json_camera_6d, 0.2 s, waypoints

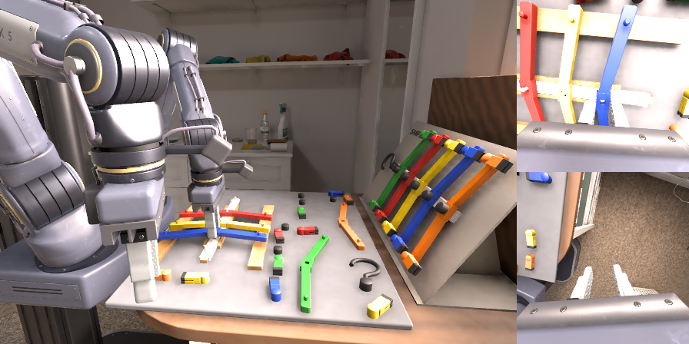R -124 119 343, 2 96 27, 23 26 -94, 34. L -105 134 715, 5 93 35, -11 36 -93, 21. Base. Camera 1190, -2 -96 -27
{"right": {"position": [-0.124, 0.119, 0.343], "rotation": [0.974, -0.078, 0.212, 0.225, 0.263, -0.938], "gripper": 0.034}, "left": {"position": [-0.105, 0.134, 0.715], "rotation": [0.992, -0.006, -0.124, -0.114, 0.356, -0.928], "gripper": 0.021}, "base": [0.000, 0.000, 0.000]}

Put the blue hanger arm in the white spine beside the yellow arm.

{"right": {"position": [-0.125, 0.119, 0.342], "rotation": [0.974, -0.078, 0.212, 0.225, 0.263, -0.938], "gripper": 0.034}, "left": {"position": [-0.106, 0.139, 0.714], "rotation": [0.992, -0.004, -0.124, -0.115, 0.352, -0.929], "gripper": 0.000}, "base": [0.000, 0.000, 0.000]}
